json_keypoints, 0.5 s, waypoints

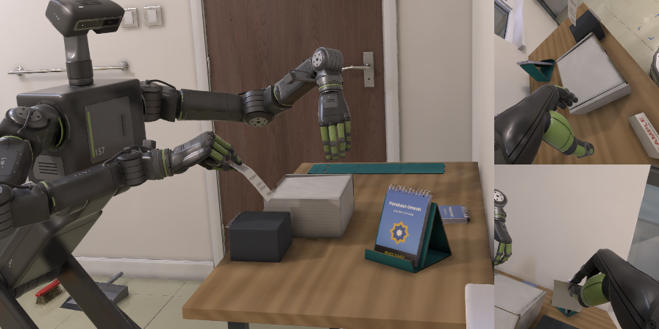R 507 -64 200, 62 59 -52, 56 12 82, 0, tips 15 38 124, 17 49 125, 6 45 65, -10 42 58, -22 41 52. L 561 303 155, -2 22 -97, -40 89 21, 82, tips 15 2 124, 21 -95 126, 4 -95 125, -12 -96 121, -28 -96 107. Base. Camera 1298 -1284 539, -52 82 -23, 85 51 -7
{"right": {"points": [432.9, -134.8, 261.5, 501.8, -65.1, 191.4, 513.0, -62.7, 207.8], "thumb": [15.4, 37.5, 123.7], "index": [17.3, 48.9, 124.7], "middle": [6.4, 44.6, 64.6], "ring": [-9.7, 41.7, 57.7], "little": [-21.8, 41.3, 52.4]}, "left": {"points": [563.8, 275.9, 271.5, 540.7, 347.9, 165.4, 581.7, 257.1, 143.8], "thumb": [14.7, 1.6, 124.3], "index": [20.7, -95.4, 125.9], "middle": [4.2, -95.3, 125.3], "ring": [-12.2, -95.9, 121.4], "little": [-27.6, -95.8, 106.7]}, "base": [0.0, 0.0, 0.000]}

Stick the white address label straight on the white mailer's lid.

{"right": {"points": [448.5, -39.5, 260.8, 521.3, 32.6, 197.4, 532.3, 33.4, 214.1], "thumb": [16.2, 42.3, 122.4], "index": [18.1, 43.0, 122.2], "middle": [6.4, 44.7, 64.6], "ring": [-9.9, 40.5, 58.6], "little": [-21.4, 41.0, 52.4]}, "left": {"points": [566.9, 277.7, 274.0, 543.9, 349.7, 167.7, 585.0, 258.7, 146.2], "thumb": [14.4, 2.1, 124.5], "middle": [4.2, -95.7, 125.3], "ring": [-12.1, -96.2, 121.4], "little": [-27.6, -96.2, 106.5]}}
